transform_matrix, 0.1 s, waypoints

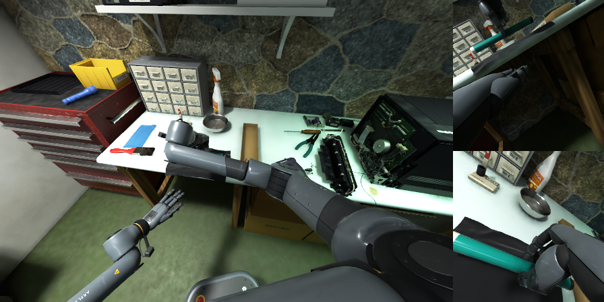R 624 13 857, 0 1 -100, 82 -57 -1, 9, tips 17 28 123, 25 63 125, 6 45 64, -14 43 57. L 439 163 670, 24 -35 -91, -79 48 -39, 26, tips 58 -103 74, 33 -143 97, 6 -148 107, -22 -144 97. Base. Head -11 46. Camera 129 -15 1356, 68 -14 -72, -20 -98 0
right matrix: 0.569 0.822 -0.003 0.624 0.822 -0.569 0.012 0.013 0.008 -0.009 -1.000 0.857; gripper: 0.009; thumb: 0.017 0.028 0.123; index: 0.025 0.063 0.125; middle: 0.006 0.045 0.064; ring: -0.014 0.043 0.057
left matrix: -0.571 -0.785 0.239 0.439 -0.805 0.480 -0.348 0.163 0.158 -0.391 -0.907 0.670; gripper: 0.026; thumb: 0.058 -0.103 0.074; index: 0.033 -0.143 0.097; middle: 0.006 -0.148 0.107; ring: -0.022 -0.144 0.097
base: 0.000 0.000 0.000
head: -0.199 0.797

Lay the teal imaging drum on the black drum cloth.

right matrix: 0.565 0.825 -0.002 0.624 0.825 -0.565 0.014 0.012 0.011 -0.010 -1.000 0.853; gripper: 0.000; thumb: 0.020 0.044 0.119; index: 0.024 0.048 0.120; ring: -0.013 0.042 0.056
left matrix: -0.572 -0.785 0.239 0.439 -0.805 0.480 -0.348 0.162 0.158 -0.391 -0.907 0.671; gripper: 0.027; thumb: 0.059 -0.103 0.075; index: 0.033 -0.143 0.096; middle: 0.006 -0.153 0.102; ring: -0.021 -0.144 0.098
base: 0.000 0.000 -0.001
head: -0.193 0.797
